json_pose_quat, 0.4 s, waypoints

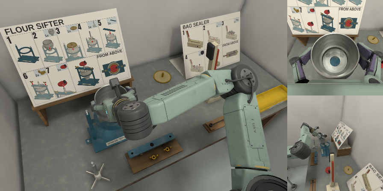R 731 109 250, 80 -16 -58, -20 -98 0, 113. Base. Camera 343 288 756, 50 -42 -76, -60 -80 4
{"arm": {"position": [0.731, 0.109, 0.250], "rotation": [0.047, 0.884, -0.087, 0.457], "gripper": 0.113}, "base": [0.000, 0.000, 0.000]}

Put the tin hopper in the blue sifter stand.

{"arm": {"position": [0.753, 0.105, 0.205], "rotation": [0.041, 0.884, -0.074, 0.459], "gripper": 0.099}}
